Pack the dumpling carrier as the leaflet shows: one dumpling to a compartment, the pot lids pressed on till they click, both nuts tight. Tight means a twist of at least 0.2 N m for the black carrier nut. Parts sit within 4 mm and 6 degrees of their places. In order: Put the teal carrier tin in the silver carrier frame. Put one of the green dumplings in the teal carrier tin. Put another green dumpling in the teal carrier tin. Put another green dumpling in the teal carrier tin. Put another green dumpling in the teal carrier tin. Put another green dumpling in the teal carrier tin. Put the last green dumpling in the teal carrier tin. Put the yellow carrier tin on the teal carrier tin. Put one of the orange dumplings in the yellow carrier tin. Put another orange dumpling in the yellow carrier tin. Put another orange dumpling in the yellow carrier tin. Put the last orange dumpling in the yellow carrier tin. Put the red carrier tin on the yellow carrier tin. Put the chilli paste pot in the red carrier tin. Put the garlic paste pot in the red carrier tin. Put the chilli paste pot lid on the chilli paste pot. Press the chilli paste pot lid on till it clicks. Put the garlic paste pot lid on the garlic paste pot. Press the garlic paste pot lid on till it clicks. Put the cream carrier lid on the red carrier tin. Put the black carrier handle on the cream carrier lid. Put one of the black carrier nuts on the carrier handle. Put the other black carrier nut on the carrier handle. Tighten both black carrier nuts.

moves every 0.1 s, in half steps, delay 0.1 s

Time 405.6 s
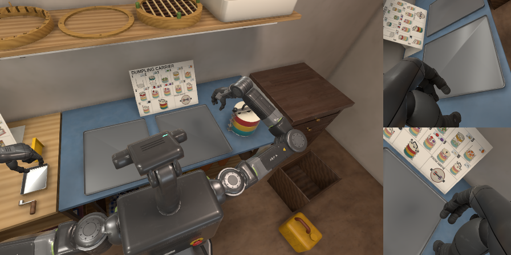C551 R542679429501600501445500583034t515522624i524571625m506571625r490540566l479539560e610661362 L355680336500600500424500434019t515477624i515430625m506456574r490460566l478460559e357664258

R415478462498416502500
R428484469498430502500
R446486476500446502500
R471494486500470502500
R490496493
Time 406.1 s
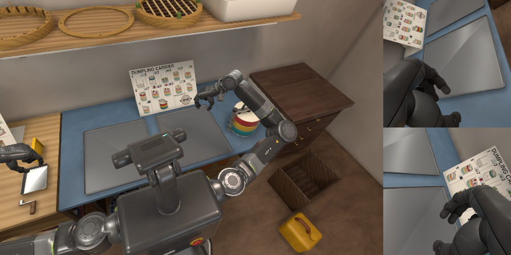C551 R523675421500600500406500534034t515522624i524571625m506571625r490540566l479539560e602659372 L355680336500600500425500434019t515477624i515430625m506456574r490460566l478460559e357664258

hold
R502498500500500500500
hold
hold
B500498500
